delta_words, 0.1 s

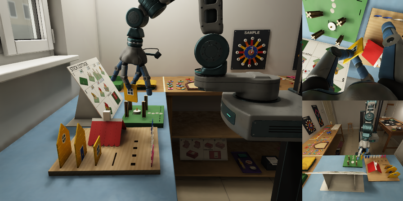R -88 194 870, -15 98 10, -58 -1 -81, 0, tips 0 -8 156, 98 0 156, 0 8 157, -99 0 155. Base. Camera 382, 0 29 96, 100 1 0

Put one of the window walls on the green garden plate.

R right 4 down 2 away 49 ccw 9t500517489i500500499m500472479r501500500 B500500500
